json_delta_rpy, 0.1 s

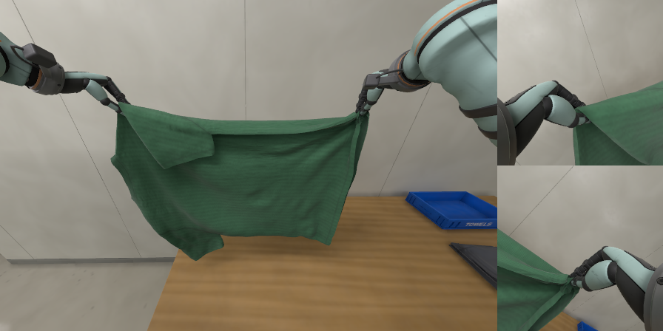R 508 -275 713, 46 -8 -88, 87 -14 47, 0, tips 11 35 104, 18 42 105, 2 41 104. L 500 291 712, 31 -46 -83, -94 -2 -35, 0, tips 12 -29 106, 18 -41 105, 3 -39 106. Base. Head 0 28. Camera 87 1 784, 88 0 -47, 0 -100 0

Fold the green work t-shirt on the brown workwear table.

{"right": {"position": {"x": 0.7, "y": 1.5, "z": 0.1}}, "left": {"position": {"x": 0.7, "y": 1.5, "z": -0.5}}, "base": {"forward": -2.4, "left": -4.5, "turn_left": 0.0}}
